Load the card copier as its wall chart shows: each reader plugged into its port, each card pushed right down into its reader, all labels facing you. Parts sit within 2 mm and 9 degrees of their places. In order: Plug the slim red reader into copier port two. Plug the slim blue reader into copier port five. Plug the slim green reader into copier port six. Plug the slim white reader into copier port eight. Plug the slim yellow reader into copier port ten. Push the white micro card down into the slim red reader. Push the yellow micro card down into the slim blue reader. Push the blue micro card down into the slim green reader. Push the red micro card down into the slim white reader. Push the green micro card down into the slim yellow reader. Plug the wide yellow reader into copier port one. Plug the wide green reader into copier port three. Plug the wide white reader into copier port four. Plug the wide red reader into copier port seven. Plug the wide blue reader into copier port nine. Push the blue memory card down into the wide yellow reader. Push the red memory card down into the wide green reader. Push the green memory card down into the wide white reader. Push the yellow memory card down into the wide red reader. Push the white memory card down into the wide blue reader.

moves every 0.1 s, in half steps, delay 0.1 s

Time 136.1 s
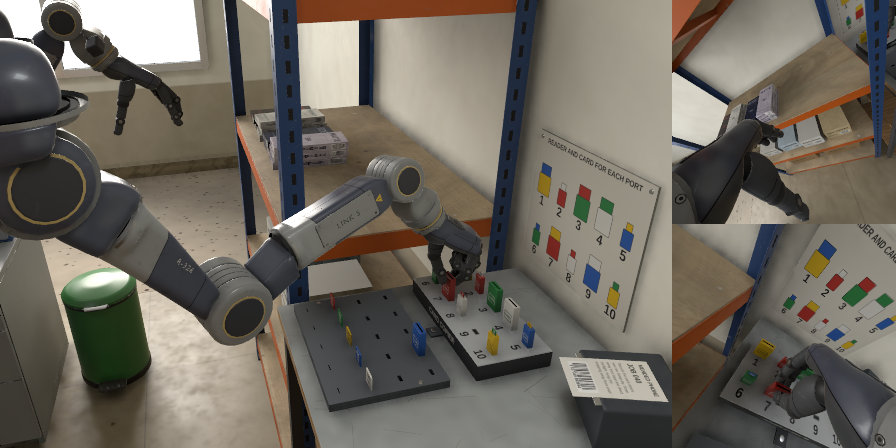C526 R546631464499600507598499521006t515535624i523555626m507557625r490543556l478541551e461605409 L405581529500600499414499448096t515512623i521394624m504394625r487393622l472396602e332588516

R498494498
hold
Rt502519494i499490497m499491496
R498496498t501506498i500497499m500497499
R498498498t500499500i500501500m500501500
R498500498t500498500i499502500m500502500
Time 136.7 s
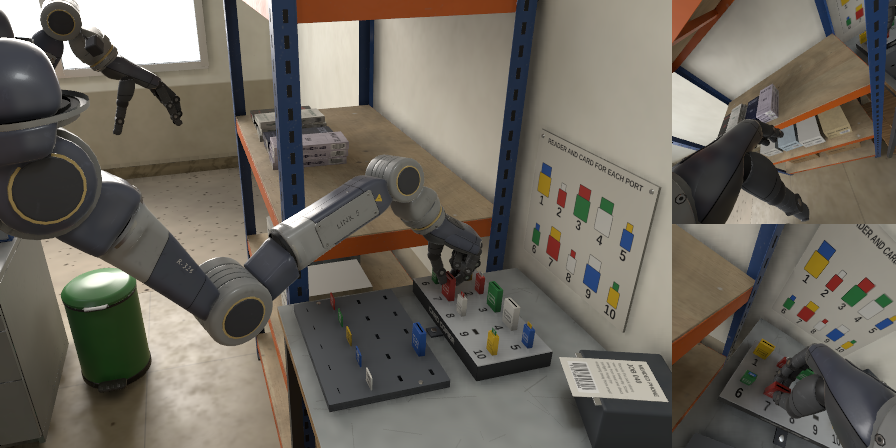C526 R546631464499600507598499521007t515535624i524556626m507557626r490543556l478541551e461605409 L405581529500600499414499448096t515512623i521394624m504394625r487393622l472396602e332588516

Rt500497500i499503500m500503500
Rt500496500i500504500m500504500
R498498498t500495500i500507500m500506500r500499502l500500503
R499492496t500497500m499505500r500498506l500499503
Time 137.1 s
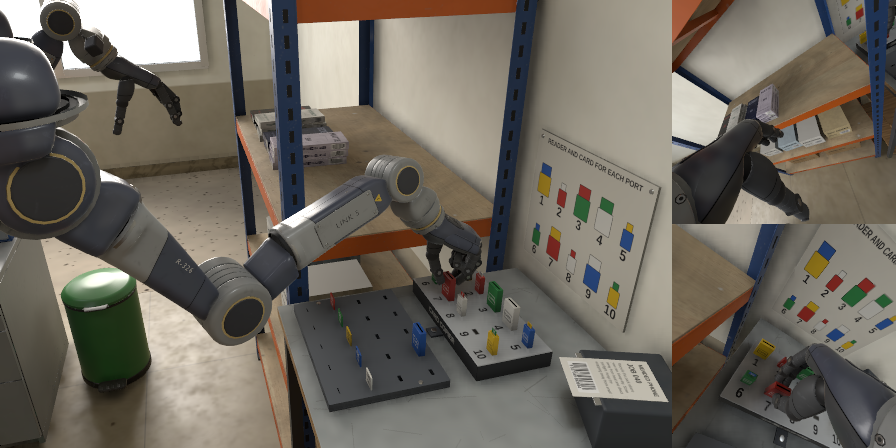C526 R545631464499600507598499521016t515530624i523560626m507561626r490543556l478541551e461605409 L405581529500600499414499448096t515512623i521394624m504394625r487393622l472396602e332588516

R499484496r500498506l501498506
R499474496r500500502
R496468491r500500502l500500503
R483474467498498500500i501500499r500500502l500500502
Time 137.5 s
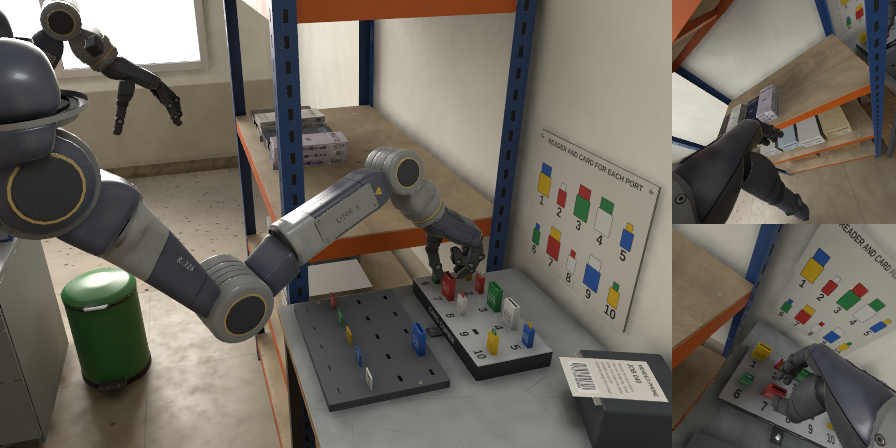C526 R545627463499600507598499521022t515528624i523565626m506565626r490541562l479539557e461605410 L405581529500600499414499448096t515512623i521394624m504394625r487393622l472396602e332588516

R468488440496498499500
R458500419496496499500r500500502
R454508410494496501500r500500502l501500501
R453514408494496501500
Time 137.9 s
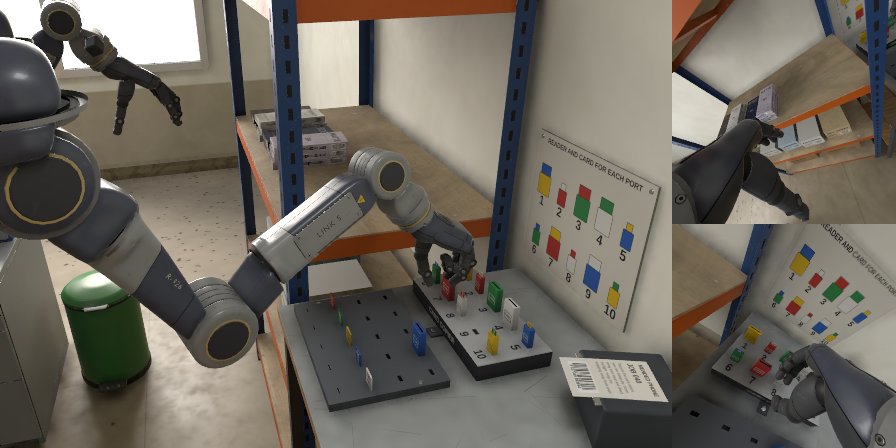C526 R538625450500600505597499523022t515528624i524565625m506566626r490541565l478539559e457610404 L405581529500600499414499448096t515512623i521394624m504394625r487393622l472396602e332588516

R454520412494496501500
R466528433
R478534458498498502500
R490532479
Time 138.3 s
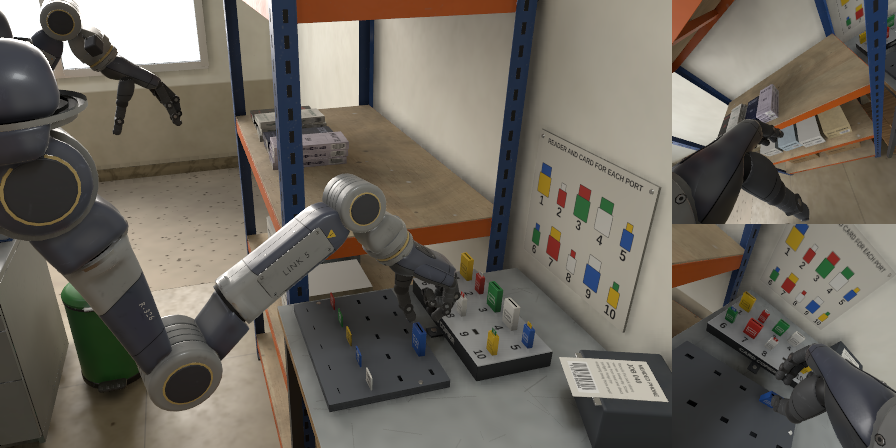C526 R529630434500600501597499525022t515528624i524565625m506566626r490541566l479539560e447618394 L405581529500600499414499448096t515512623i521394624m504394625r487393622l472396602e332588516

R498524491
R498516498
R498508498
R498504498
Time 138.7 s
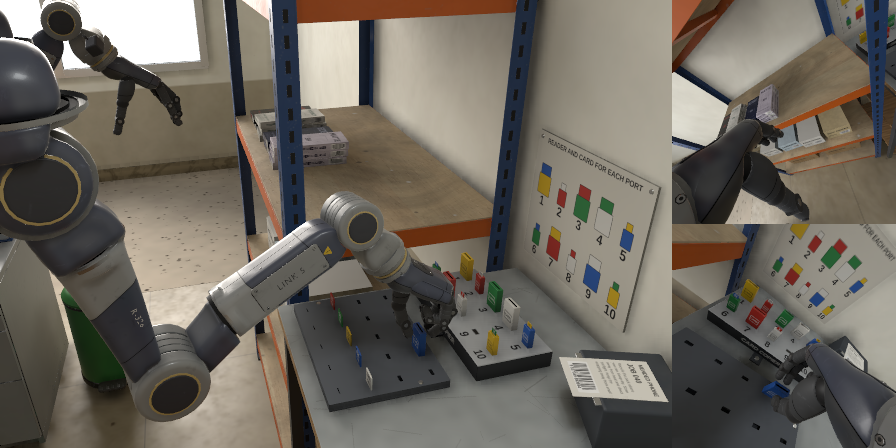C526 R529635432500600501597500525022t515528624i524565625m506566626r490541566l479539560e443619391 L405581529500600499414499448096t515512623i521394624m504394625r487393622l472396602e332588516

hold
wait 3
Rt500505500i500496500m500494500
hold
Rt500505500i500496500m500494499
